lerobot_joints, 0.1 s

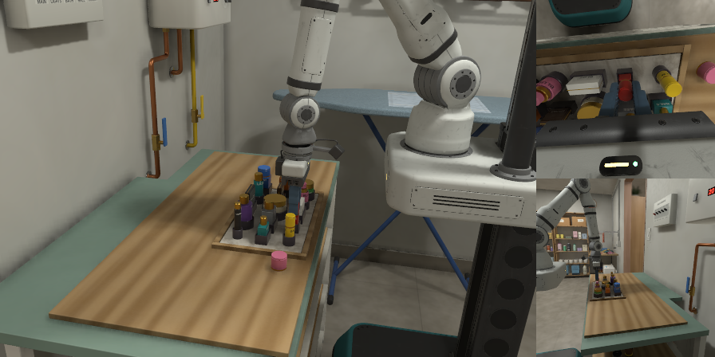R joints -29 35 137 -1 8 30, 368 170 80, 0 0 -100, 1 100 0, 19. Torso joints 527. Base. Camera 237 1168 544, 18 -91 -37, -98 -20 2
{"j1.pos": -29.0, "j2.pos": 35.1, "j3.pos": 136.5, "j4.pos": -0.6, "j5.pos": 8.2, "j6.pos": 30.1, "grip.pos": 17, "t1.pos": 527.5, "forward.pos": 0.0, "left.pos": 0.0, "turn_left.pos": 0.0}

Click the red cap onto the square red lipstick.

{"j1.pos": -29.1, "j2.pos": 34.9, "j3.pos": 136.7, "j4.pos": -0.4, "j5.pos": 8.4, "j6.pos": 29.9, "grip.pos": 0, "t1.pos": 526.1, "forward.pos": -0.1, "left.pos": 0.0, "turn_left.pos": 0.0}
